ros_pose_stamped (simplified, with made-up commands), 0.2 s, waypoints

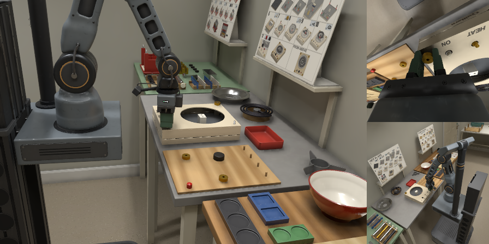R 325 1 79, 1 0 -100, 23 97 0, 22. Base. Camera 178 -964 501, 19 90 -40, 98 -19 5
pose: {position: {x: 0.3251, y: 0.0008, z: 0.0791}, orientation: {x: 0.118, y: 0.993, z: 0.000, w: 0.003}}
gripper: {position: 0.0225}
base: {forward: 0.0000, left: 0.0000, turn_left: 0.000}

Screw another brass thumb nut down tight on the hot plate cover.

pose: {position: {x: 0.3251, y: 0.0009, z: 0.0745}, orientation: {x: 0.127, y: 0.992, z: 0.000, w: 0.003}}
gripper: {position: 0.0001}
base: {forward: 0.0001, left: 0.0000, turn_left: 0.001}
